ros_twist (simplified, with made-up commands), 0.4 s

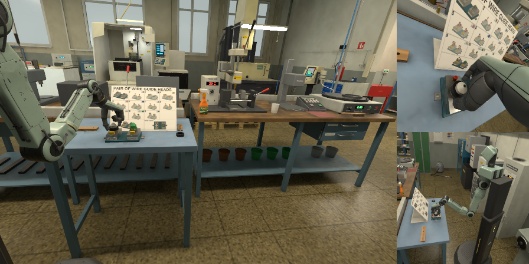R 430 365 940, 0 0 -100, 89 45 0, 39, tips 19 16 149, 20 95 150, 8 53 90, -13 48 80. Base. Camera 221 -726 1320, 56 75 -37, 81 -58 5

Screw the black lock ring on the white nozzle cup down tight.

twist: {linear: {x: -0.001, y: 0.001, z: -0.013}, angular: {x: 0.00, y: 0.00, z: 0.00}}
gripper: {position: 0.031}
thumb: {thumb_x: 0.002, thumb_y: 0.021, thumb_z: -0.001}
index: {index_x: 0.002, index_y: -0.020, index_z: -0.001}
middle: {middle_x: 0.000, middle_y: 0.000, middle_z: -0.004}
ring: {ring_x: 0.000, ring_y: 0.001, ring_z: -0.003}
cmd_vel: {linear: {x: 0.000, y: 0.000}, angular: {z: 0.000}}
